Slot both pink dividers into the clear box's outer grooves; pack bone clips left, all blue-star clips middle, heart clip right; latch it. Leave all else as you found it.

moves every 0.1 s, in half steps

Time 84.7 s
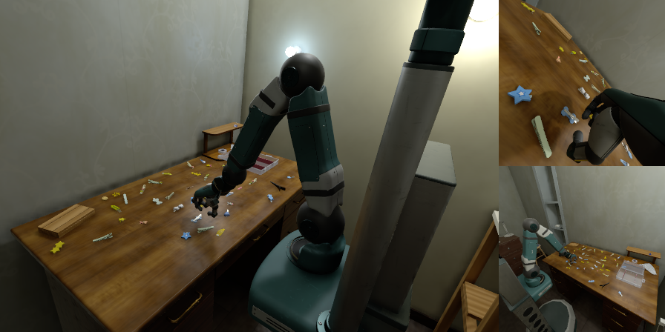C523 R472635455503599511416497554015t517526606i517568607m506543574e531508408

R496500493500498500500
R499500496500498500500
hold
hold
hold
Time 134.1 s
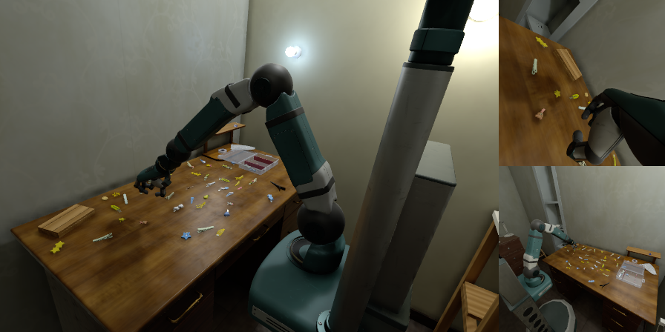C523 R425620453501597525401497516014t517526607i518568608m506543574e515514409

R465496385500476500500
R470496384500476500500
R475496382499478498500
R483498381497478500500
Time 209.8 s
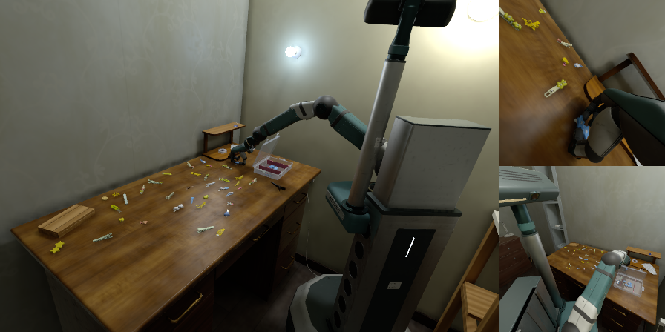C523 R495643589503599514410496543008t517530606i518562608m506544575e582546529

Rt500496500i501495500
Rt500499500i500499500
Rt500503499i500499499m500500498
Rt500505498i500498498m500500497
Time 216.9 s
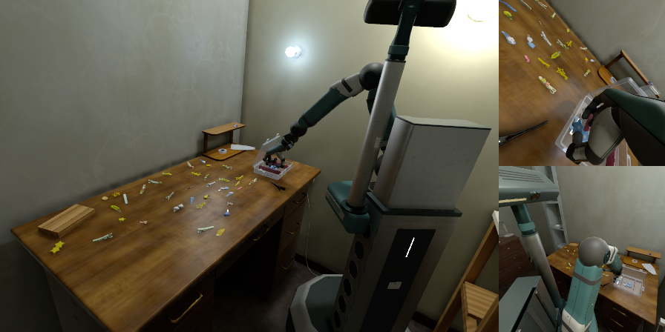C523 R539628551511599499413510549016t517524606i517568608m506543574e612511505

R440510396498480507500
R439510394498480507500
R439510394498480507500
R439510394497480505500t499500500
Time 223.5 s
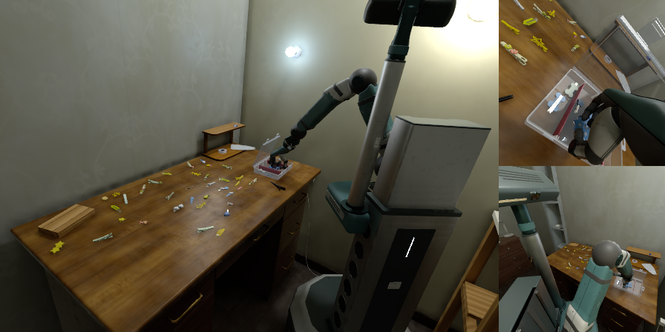C523 R548637570517599496421516560009t517529606i518565608m506542580e608516517

R500492494505498506500m500500502
R500490494
R500492497503500503500
R500496500503500503500m500500501
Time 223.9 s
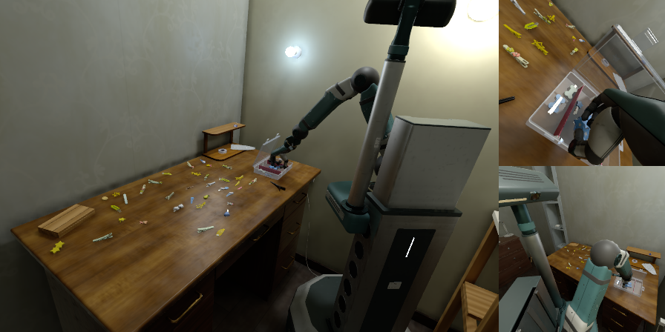C523 R548636569514599499420512559009t517529606i518565608m506541582e610515516

R502496499
Rm500500501
Rm500500501
Rm500500501
Rm500500501
Ri501498501m500498500
Rm500501502
Rm500501503
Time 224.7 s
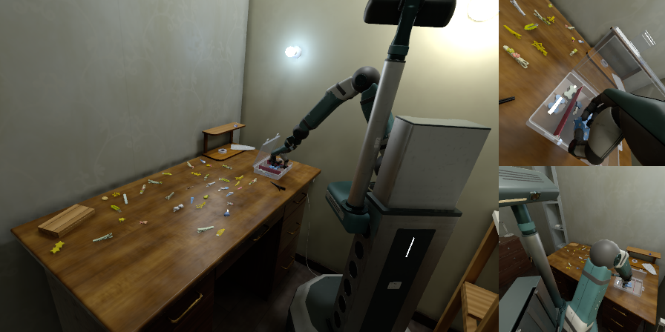C523 R548636569513599499420511559007t517529606i518563609m506540584e610515515

Ri501498501
hold
Ri501498501m500500501
R500500500i501498501m500500501
hold
Ri501498501m500500501
hold
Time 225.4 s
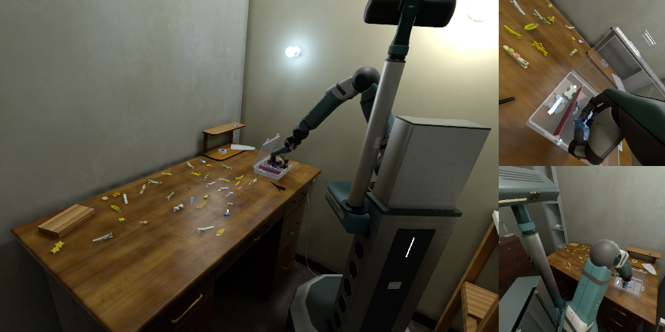C523 R548636569513599499420511559006t517529606i520560610m506541587e610515515

Ri501498501m500499501
hold
Ri500498501m500500501
Ri500498500m500498500
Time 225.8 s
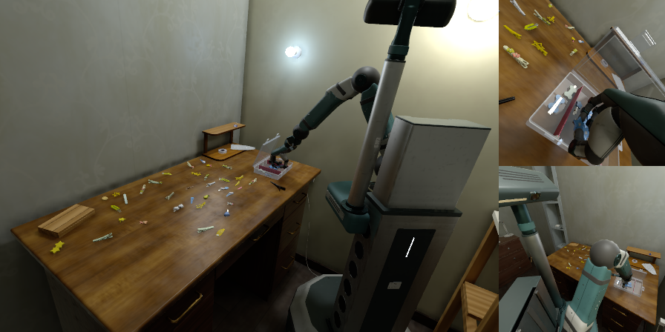C523 R548636569513599499420511559005t517529606i521558612m506540588e610515515

Ri500498500m500500502
Ri500504502m499501502
Ri500504502m499502503
Ri500504502
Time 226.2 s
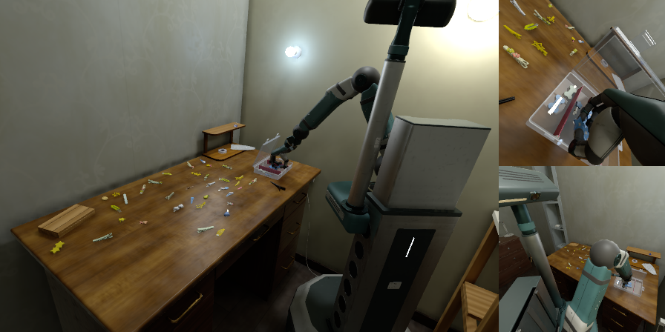C523 R548636569513599499420511559006t517529606i521560613m505541590e610515515

Ri500504502m500500502
Ri500504502
Ri500504502m500500501
Ri500504501m500500501
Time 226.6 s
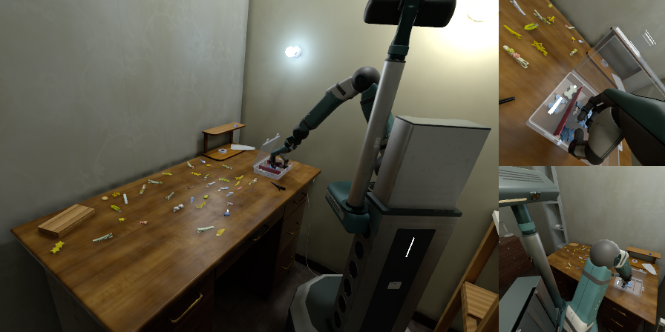C523 R548636569513599499420511559009t517529606i521565616m505541592e610515515

Ri500504501m500500501
Ri500504501m500500501
Rm500500501
Rm500500501
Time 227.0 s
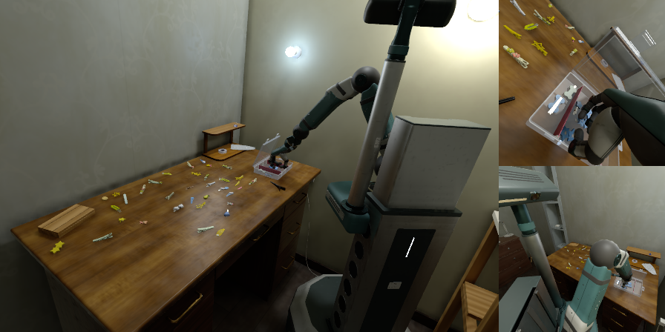C523 R548636569513599499420511559011t517529606i521569617m505541593e610515515

Rt500499501i499503501m500500498
R500492500t500498500i495504490m501503481
R502478499t500498500i496503490
R499462490500498500500i497501492
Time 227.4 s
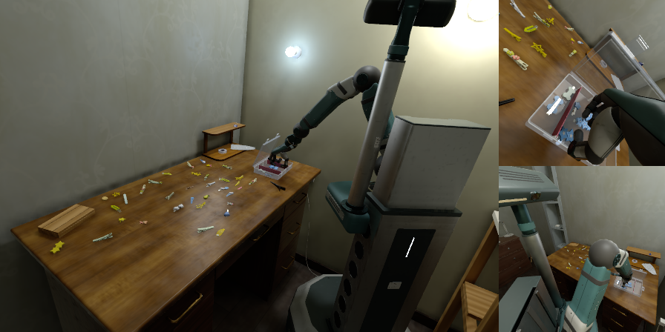C523 R548633569513599499420511559015t517527606i517572608m506544576e611514514

R493450477501494502500i500497498
R478458450501490502500t500502499i500494499m500500498
R461476423500484503500t500500501i500495500m500500499
R448496405500480503500t500501500i500499500
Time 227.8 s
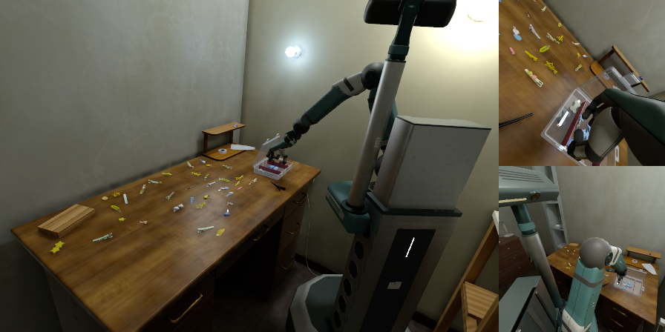C523 R543626558511599501415509552013t517528606i517567607m506544574e615510507

R444504400500478506500t500503499i500499499m500500497
R443510399500478506500t500499500i500499500m500499500
R442512397500478506500t500500499i500496499m500500499
R442512397498478504500t500497501i500500501m500500502
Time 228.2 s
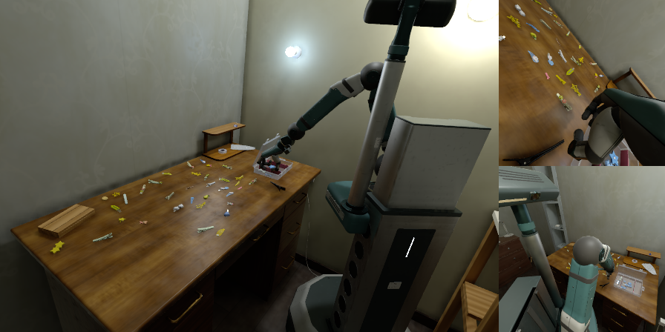C523 R532628538508600503408506538011t517528606i518566607m506543573e611510502

R443512396498478504500
R443512396500478506500
R442512397500478506500
R442512397498478504500
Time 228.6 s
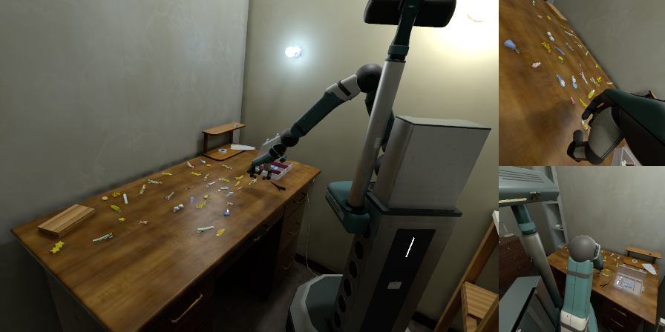C523 R521630519505600503403504523014t517527606i517567608m506544574e606512497

R443512396497480505500
R445512395497480505500
R444512398498480507500
R444512398497480505500
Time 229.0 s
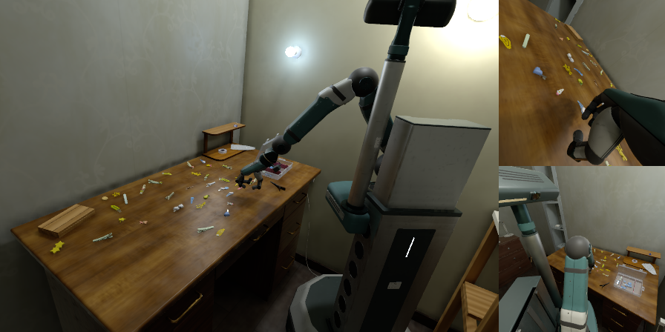C523 R509633499501600502400501509014t517527606i517567608m506544574e599515492

R444512398497482505500
R447510401497484505500
R451510408497484505500
R461508426498488504500
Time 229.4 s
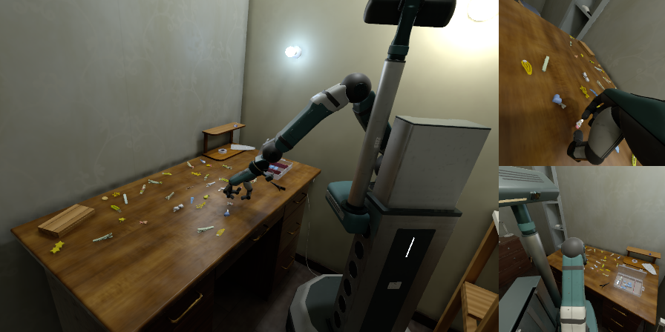C523 R499635480498600501400498498014t517527606i517567608m506544574e591519486

R474506448498492501500
R484502469498496501500
R492502481
R495500488
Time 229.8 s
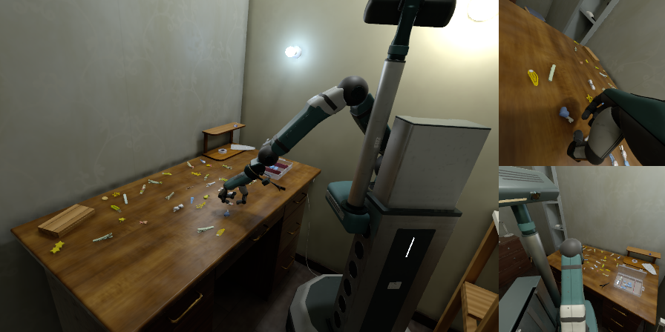C523 R495636474497600500400497495014t517527606i517567608m506544574e588522483

hold
R500500497
hold
hold
R497500497500498500500
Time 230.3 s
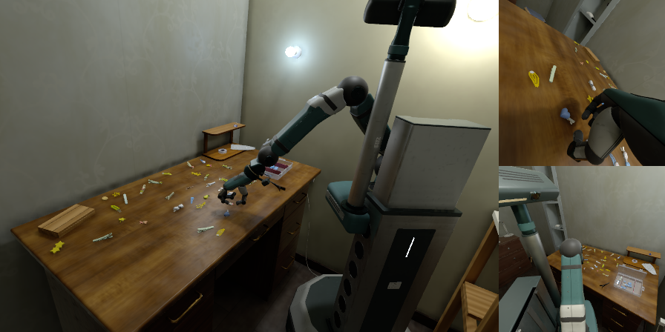C523 R495636474497600500400497495014t517527606i517567608m506544574e588522483

R489510491
R479520484501496502500
R479528484
R488528489
